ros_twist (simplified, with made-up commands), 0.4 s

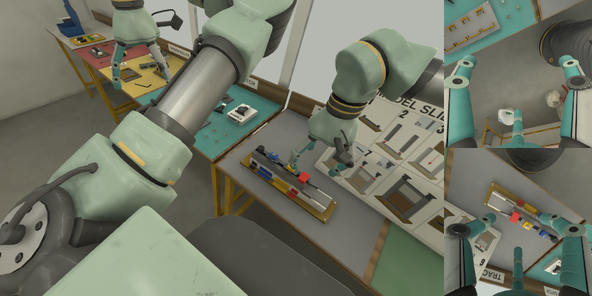R 456 42 970, 0 0 -100, 11 99 0, 83, tips 0 -50 147, 43 25 147, -43 25 147. L 339 471 1102, 0 0 -100, 0 -100 0, 142, tips 0 82 147, 71 -41 147, -71 -41 147. Base. Camera 89 49 1326, 54 41 -73, 61 -80 0

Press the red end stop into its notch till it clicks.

right_twist: {linear: {x: -0.054, y: 0.007, z: 0.050}, angular: {x: 0.00, y: 0.00, z: 0.00}}
right_gripper: {position: 0.090}
right_thumb: {thumb_x: 0.000, thumb_y: 0.000, thumb_z: 0.000}
right_index: {index_x: 0.000, index_y: 0.000, index_z: 0.000}
right_middle: {middle_x: 0.000, middle_y: 0.000, middle_z: 0.000}
left_twist: {linear: {x: 0.000, y: 0.000, z: 0.000}, angular: {x: 0.00, y: 0.00, z: 0.00}}
left_gripper: {position: 0.142}
left_thumb: {thumb_x: 0.000, thumb_y: 0.000, thumb_z: 0.000}
left_index: {index_x: 0.000, index_y: 0.000, index_z: 0.000}
left_middle: {middle_x: 0.000, middle_y: 0.000, middle_z: 0.000}
cmd_vel: {linear: {x: 0.000, y: 0.000}, angular: {z: 0.000}}
